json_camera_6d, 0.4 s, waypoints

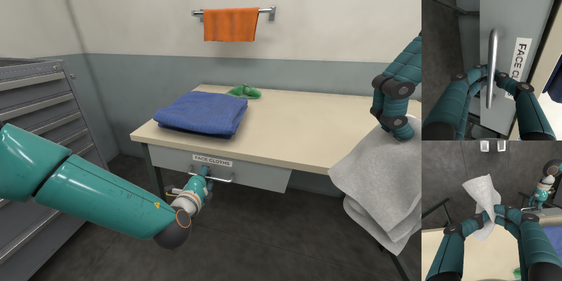R 226 -16 193, -10 83 55, -95 -24 19, 4, tips 0 -11 143, 12 10 144, -12 11 145. L -8 111 538, 27 -21 94, 7 -97 -24, 0, tips 0 6 145, 12 -4 146, -12 -4 146. Base. Head 17 32. Camera 1066, 0 -85 -52
{"right": {"position": [0.226, -0.016, 0.193], "rotation": [-0.295, 0.505, -0.811, -0.950, -0.243, 0.194], "gripper": 0.004, "thumb": [0.000, -0.011, 0.143], "index": [0.012, 0.010, 0.144], "middle": [-0.012, 0.011, 0.145]}, "left": {"position": [-0.008, 0.111, 0.538], "rotation": [-0.959, -0.134, 0.249, 0.072, -0.968, -0.241], "gripper": 0.000, "thumb": [0.000, 0.006, 0.145], "index": [0.012, -0.004, 0.146], "middle": [-0.012, -0.004, 0.146]}, "base": [0.000, 0.000, 0.000], "head": [0.298, 0.551]}

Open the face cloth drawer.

{"right": {"position": [0.226, -0.016, 0.193], "rotation": [-0.296, 0.505, -0.811, -0.950, -0.243, 0.195], "gripper": 0.000, "thumb": [0.000, 0.013, 0.130], "index": [0.012, -0.006, 0.137], "middle": [-0.012, -0.008, 0.137]}, "left": {"position": [-0.011, 0.117, 0.530], "rotation": [-0.959, -0.134, 0.248, 0.074, -0.969, -0.237], "gripper": 0.000, "thumb": [0.000, -0.020, 0.128], "index": [0.012, 0.016, 0.135], "middle": [-0.012, 0.016, 0.135]}, "base": [0.000, 0.000, 0.000], "head": [0.297, 0.551]}
